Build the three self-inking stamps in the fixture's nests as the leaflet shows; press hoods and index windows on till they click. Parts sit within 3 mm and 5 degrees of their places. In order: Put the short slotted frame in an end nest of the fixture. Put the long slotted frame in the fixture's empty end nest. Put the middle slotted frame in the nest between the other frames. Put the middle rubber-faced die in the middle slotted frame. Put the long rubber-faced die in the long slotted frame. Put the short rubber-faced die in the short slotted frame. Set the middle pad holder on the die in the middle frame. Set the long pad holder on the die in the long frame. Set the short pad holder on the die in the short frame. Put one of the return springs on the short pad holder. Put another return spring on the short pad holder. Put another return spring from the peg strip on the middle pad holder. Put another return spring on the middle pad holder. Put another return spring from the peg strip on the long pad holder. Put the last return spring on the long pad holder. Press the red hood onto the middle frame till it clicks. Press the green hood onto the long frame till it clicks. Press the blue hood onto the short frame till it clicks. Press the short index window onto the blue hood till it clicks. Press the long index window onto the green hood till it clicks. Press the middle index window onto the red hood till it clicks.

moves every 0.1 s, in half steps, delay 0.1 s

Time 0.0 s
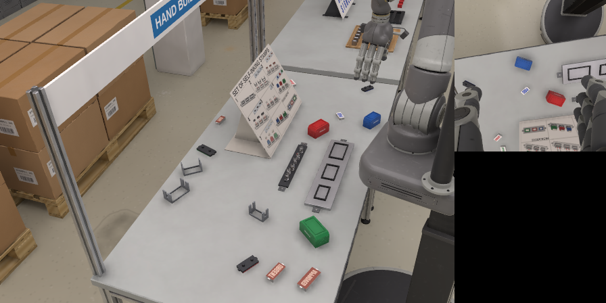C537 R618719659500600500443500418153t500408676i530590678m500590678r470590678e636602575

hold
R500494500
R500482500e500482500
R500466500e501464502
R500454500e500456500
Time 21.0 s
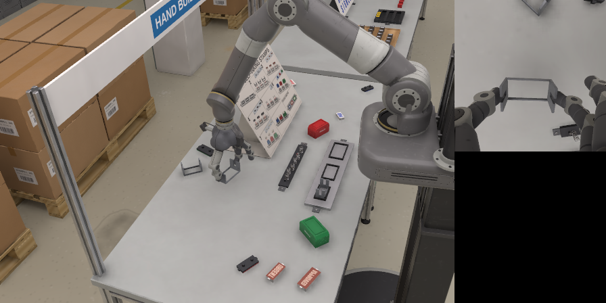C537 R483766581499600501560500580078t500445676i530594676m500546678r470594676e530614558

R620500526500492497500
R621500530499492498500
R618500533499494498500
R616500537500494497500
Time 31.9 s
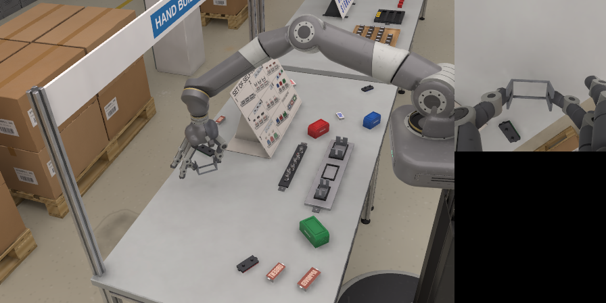C537 R461765587500600500407500464065t500454676i530595676m500542678r470608670e545648581

B489500505
hold
hold
hold
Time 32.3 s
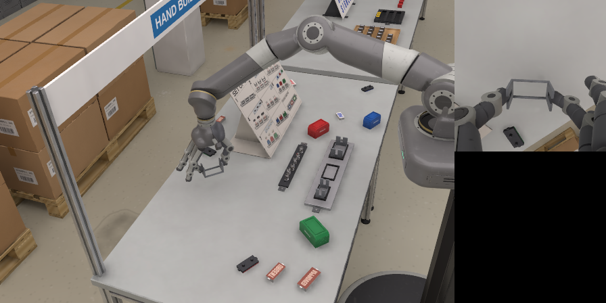C537 R465765585500600500407500463065t500454676i530595676m500542678r470608670e551648578

hold
hold
hold
hold
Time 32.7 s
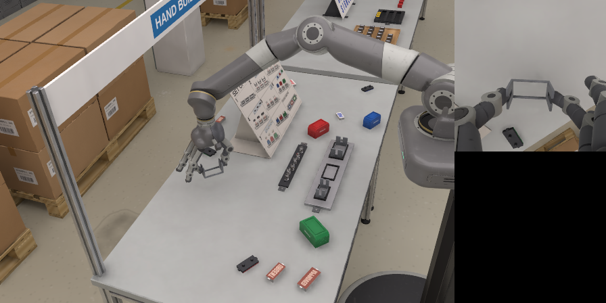C537 R465765584500600500407500463065t500454676i530595676m500542678r470608670e551648578

hold
R516500500500496500500
R538500502500492500500
R571498504500486500500
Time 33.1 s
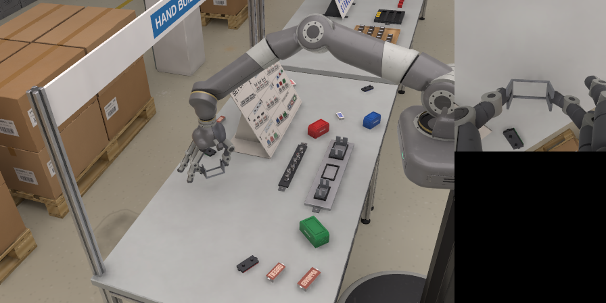C537 R467765584500600500408500461065t500454676i530595676m500542678r470608670e552647579

R601498503500480500500
R620500504500474500500
R629500505499472498500e572434540
R633500504499472498500e572440537
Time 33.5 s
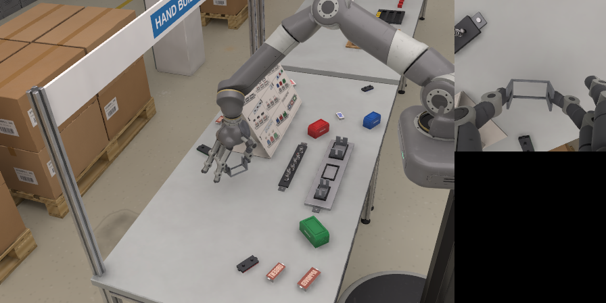C537 R490765585499600501416500446065t500454676i530595676m500542678r470608670e563633586

R633500504499472498500e570444528
R633500504499472498500e566450521
R633502504500472497500e565452513
R632500505500472497500
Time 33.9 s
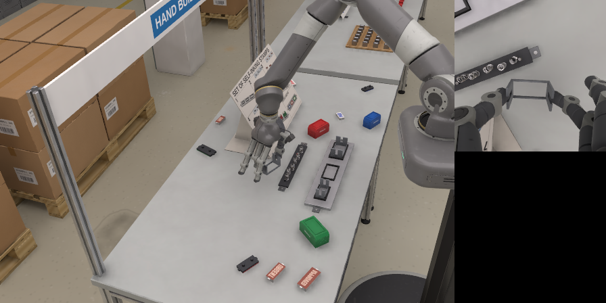C537 R519765586499600501430500429065t500454676i530595676m500542678r470608670e579620592

R630500504499472498500
R630500504499472498500
R632502505500474497500
R623506505500476497500e544472497
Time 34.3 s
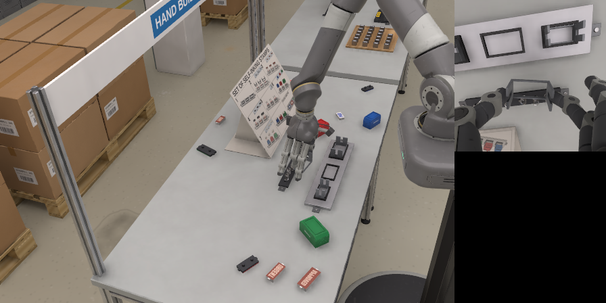C537 R549765588499600501447500415065t500454676i530595676m500542678r470608670e592609593

R608510502500478497500e533482499
R574516501499484498500e510494500
R537520501499490498500e491504502
R513514500e488508502
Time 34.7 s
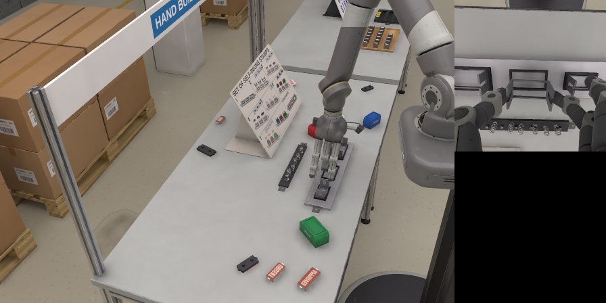C537 R569768588499600500460500408065t500454676i530595676m500542678r470608670e599605592

R503506500502498499500e494504499
R503500500e498500501
hold
hold
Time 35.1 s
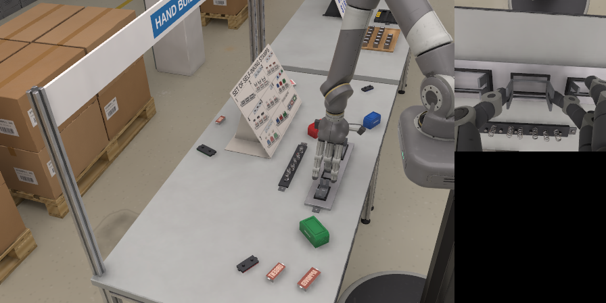C537 R570769588500600501462501408065t500454676i530595676m500542678r470608670e598605592

R496516501502502499500
R496530501
R497528500
R498518501
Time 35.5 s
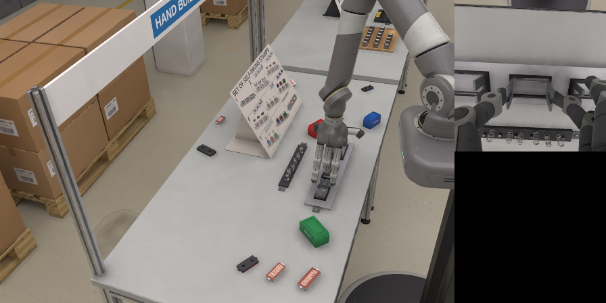C537 R569774588501600501461501408065t500454676i530595676m500542678r470608670e594608593

R501512502
R500508500
hold
hold
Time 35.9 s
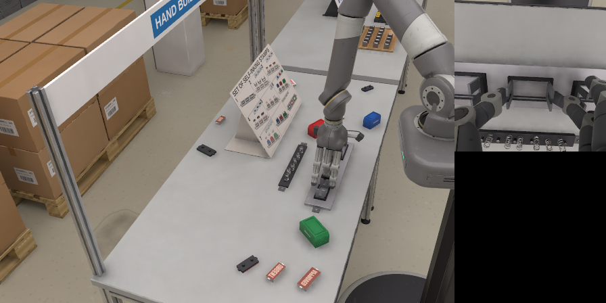C537 R569776588501600501461501408065t500454676i530595676m500542678r470608670e591611593

Rt500508499m500488498
Rt500503500m500496500
Rt500499500m500501500
Rt500498500m500502500
Rt500496500m500503500
Rt500496500m500504500
Rt500493500i500515492m500507500r500508494
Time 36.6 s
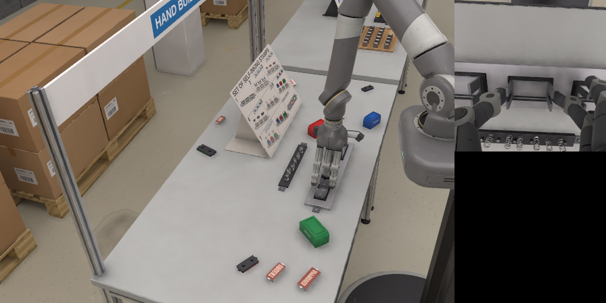C537 R569776588501600501461501408071t500451676i530595676m500545678r470608670e591611593

Rt500496500i500520489r500511491
Ri500520488r500509493
Ri500516489
R500498500i500511491r500513489
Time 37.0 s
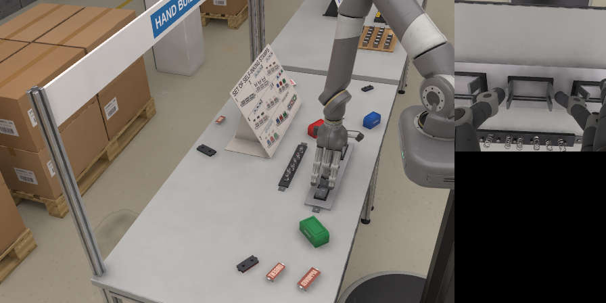C537 R569776589501600501461501408081t500447676i530614666m500551678r470613667e591611593

R500484500i500508493
R499466498500502500500t500504500i500505496m500496500r500510491
R490438488500514500500t500512500m500488500
R480418473500528500500t500512500m500488500
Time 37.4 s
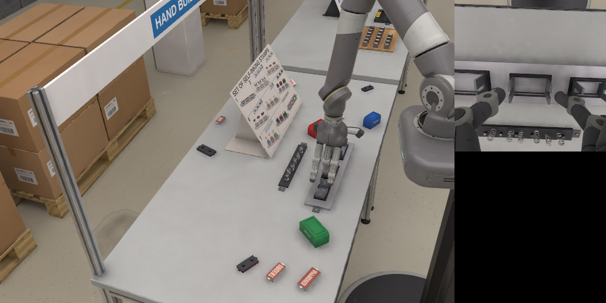C537 R569771588501600501459501409079t500448676i530624657m500550678r470621661e593607592

R457426445500540500500t500512500m500488500
R434448420498546501500t500512500m500488500
R421470407497548500500t500502500m500497500r500505496
R419488401499548498500t500505499i500497502m500493499r500503497
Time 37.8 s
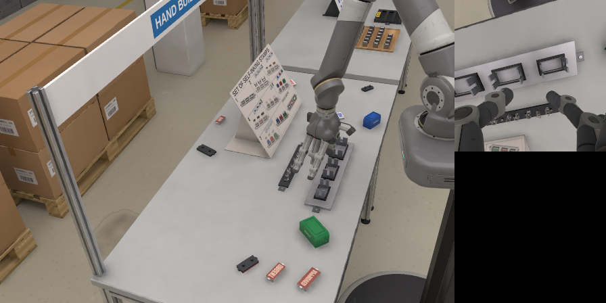C537 R558756575500600502432501426050t500462676i530625657m500535678r470620662e597596581

R420496400500548500500t500505500i500499500m500497500r500505495
R422500399498548501500t500504499i500499501m500495499r500503497e436512451
R425500396498548501500t500502501i500502498m500499501r500505495e442514452
R432500395498548501500t500502500i500501500m500497500r500505496e443514443
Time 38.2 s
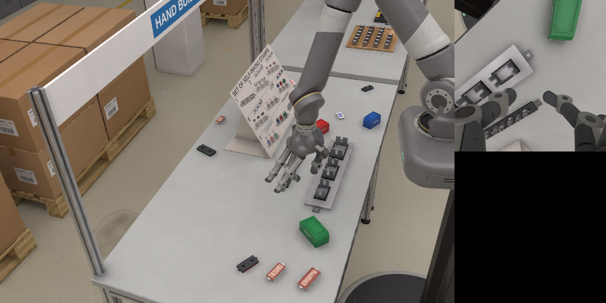C537 R541755552501600501410502457042t500466675i530624658m500531677r470619662e583597569

R438500390500548503500t500505499i500495504m500492498r500502498e444512435
R444500385500546503500t500502500i500501500m500498500r500505496e448512431
R449500384498546501500m500502500r500505496
R454500385498548501500t500499501m500505502r500505496
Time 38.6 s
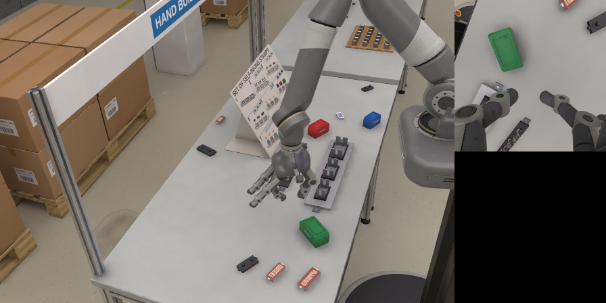C537 R527755527501600501400501493035t500468675i530622659m500526677r470620661e570600555

R460502383500548503500m500503501r500503497
R463502377500548503500
R465510379498548501500r500501499
R465524386498546501500r500504497
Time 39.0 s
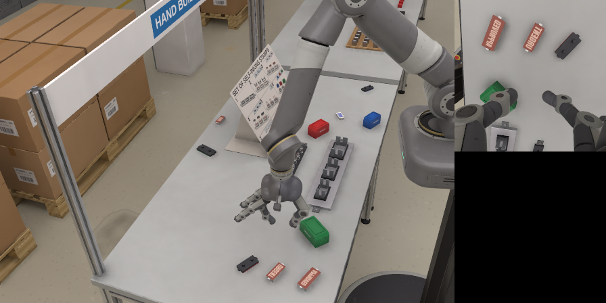C537 R519756500501600501405501530040t500467676i530624657m500530678r470622660e562604536

R471548405500544503500e462548422
R479562427500538503500r500502498
R488556458500528503500
R494540487500518503500
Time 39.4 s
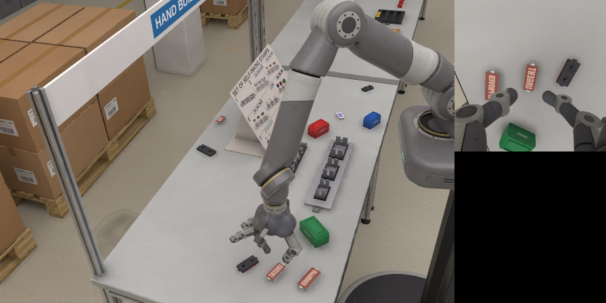C537 R513767481501600501419500559040t500467676i530624657m500530678r470625657e553614519

R500520500
hold
hold
R500500503500500500500
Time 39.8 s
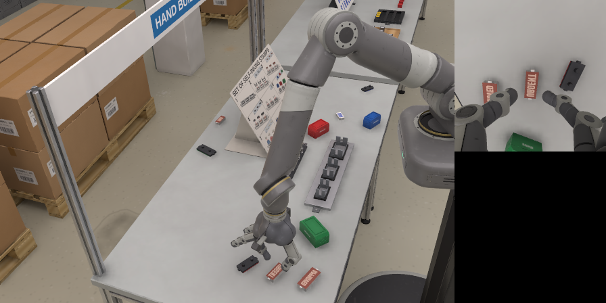C537 R513771480500600501422500563040t500467676i530624657m500530678r470625657e551618515

hold
R498504501
R498526504500504500500
R499548508500508500500
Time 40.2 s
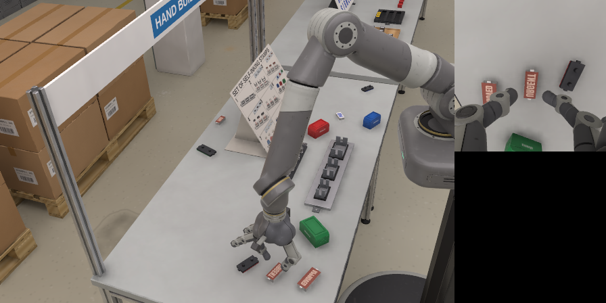C537 R513772481500600501423500564040t500467676i530624657m500530678r470625657e551618515

R499546506
R498530501
R501520502
R501516502t500505500m500496500
